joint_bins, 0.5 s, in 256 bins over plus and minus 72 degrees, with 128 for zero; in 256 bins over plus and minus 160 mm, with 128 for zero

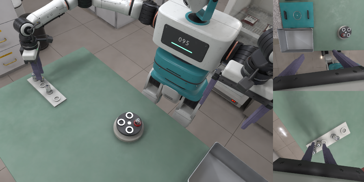R joints 107 61 -121 60 -72 76 40, 523 -535 59, 7 4 -100, 70 71 8, 36. L joints 138 51 -101 101 125 -110 53, 372 260 333, 0 0 -100, 0 -100 0, 128. Torso joints 378. Base. Camera 830 198 824, -55 -31 -78, -59 80 10

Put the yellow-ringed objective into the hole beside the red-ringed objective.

121 126 129 125 131 124 126 72 128 128 128 128 128 128 128 255 128 128 128 128
